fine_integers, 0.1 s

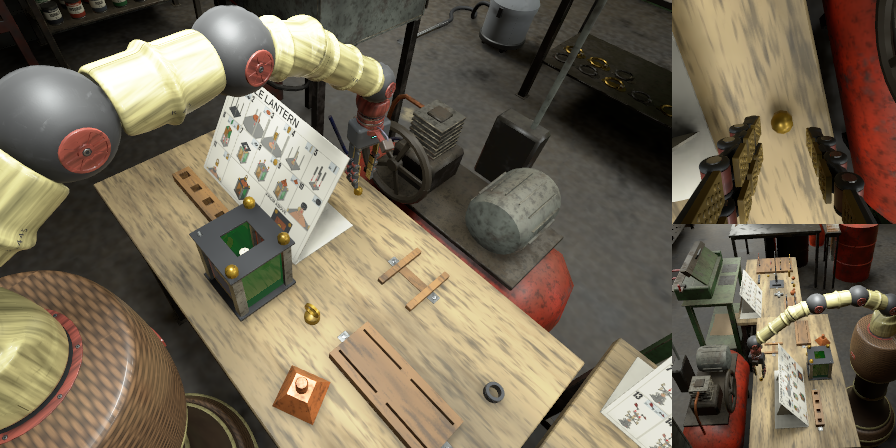R 825 -37 75, -1 0 -100, 92 -39 -1, 40. Camera 139 -424 863, 51 34 -79, 61 -79 6
82482,-3712,7508,-26148,-17335,60,4038

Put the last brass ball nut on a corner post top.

82422,-3732,7055,-25995,-17562,72,4038
